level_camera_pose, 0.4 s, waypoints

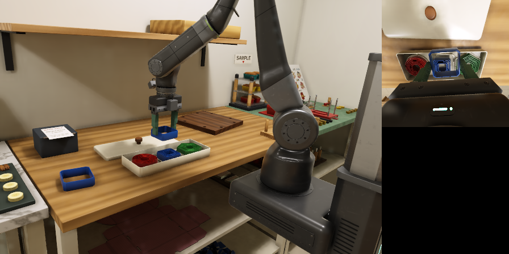R -74 311 946, 0 100 0, 71 0 71, 72. Base. Camera 1270, 2 30 95, 100 -6 0
R482578486500600500571500571072 B500500500

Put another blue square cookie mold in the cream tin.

R487580476500600500575500567069
